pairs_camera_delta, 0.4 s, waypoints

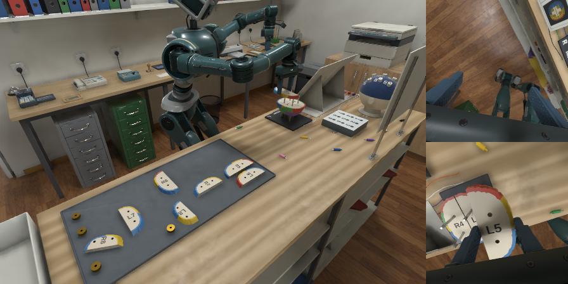R 346 -250 1174, 1 83 55, -85 29 -43, 56. L 329 -562 1472, 2 83 56, -12 56 -82, 110. Base. Camera 642, -2 -83 -56

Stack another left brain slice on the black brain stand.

R: position x=+37 y=-13 z=+30 rotation rx=-0.2 ry=-5.3 rz=-4.1 grip=-10 | L: position x=+0 y=+0 z=+0 rotation rx=-0.1 ry=+0.0 rz=+0.0
